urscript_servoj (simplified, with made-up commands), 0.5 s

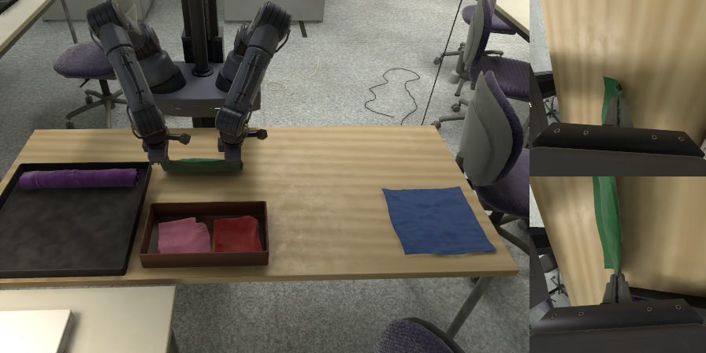R joints -13 59 0 75 -13 74 -66, 480 -81 82, -39 0 -92, 92 -1 -39, 2. L joints -2 56 8 77 -22 76 -68, 483 140 82, -39 0 -92, 92 -1 -39, 2. Torso joints 475. Base. Camera 1500 194 927, -74 3 -67, 3 100 1
right: servoj([-0.2241, 1.0241, -0.0031, 1.3013, -0.2308, 1.2985, -1.1500])
right: rq_move(250)
left: servoj([-0.0373, 0.9722, 0.1342, 1.3394, -0.3873, 1.3188, -1.1858])
left: rq_move(250)
set_torso([0.475])
set_base([0.000, 0.000, 0.0000])

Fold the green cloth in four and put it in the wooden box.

right: servoj([-0.1771, 1.2237, -0.0055, 1.0248, -0.2301, 1.4117, -1.2078])
right: rq_move(255)
left: servoj([-0.0226, 1.1781, 0.1207, 1.0614, -0.3898, 1.4288, -1.2476])
left: rq_move(255)
set_base([0.000, 0.000, -0.0001])
